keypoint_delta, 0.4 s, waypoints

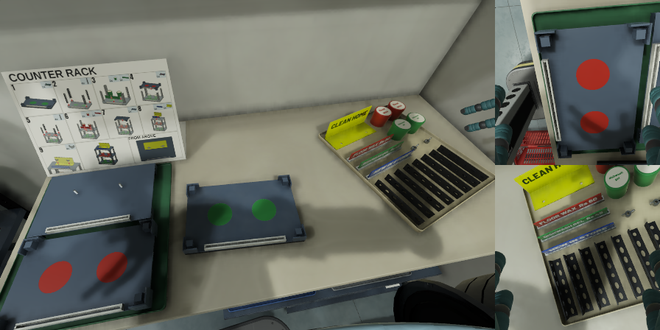R 520 321 377, -29 85 43, 96 24 16, 112, tips 19 -66 131, 19 66 131, -19 66 131, -19 -66 131. L -457 381 93, 9 100 1, -9 0 100, 112, tips 19 66 131, 19 -66 131, -19 -66 131, -19 66 131. Base. Head -15 51. Camera 1438, 0 78 63, 100 0 0

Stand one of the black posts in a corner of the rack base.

R534526492515527470494464555t500500500i500500500m500500500r500500500 L500500500500500500500500500 B500500500
